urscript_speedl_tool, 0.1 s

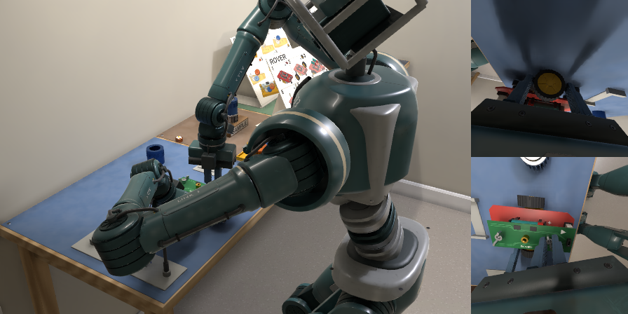R -60 649 1065, -1 100 1, 97 1 -23, 11. L -136 711 1033, 29 84 46, -85 1 52, 66. Base. Camera 745, 0 47 88, 100 0 0

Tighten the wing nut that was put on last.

speedl(in_tool([-0.004, 0.001, 0.000, 0.00, 0.00, 0.00]), a=5) # right
rq_move(254) # right
speedl(in_tool([0.000, 0.000, 0.000, 0.00, 0.00, 0.00]), a=5) # left
rq_move(103) # left
set_base([0.000, 0.000, 0.00])
